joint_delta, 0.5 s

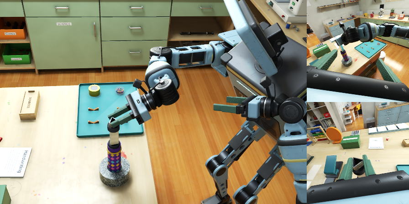R joints 122 18 -78 84 26 -85 -107, 733 -103 301, 89 -19 -41, -21 -98 1, 27. L joints 98 39 -21 133 -96 76 2, 432 95 409, 47 -82 -32, -86 -36 -35, 110. Torso joints 354. Camera 1092 644 1091, -44 -63 -65, -85 52 6

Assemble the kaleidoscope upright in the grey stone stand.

R481504490509483506516494
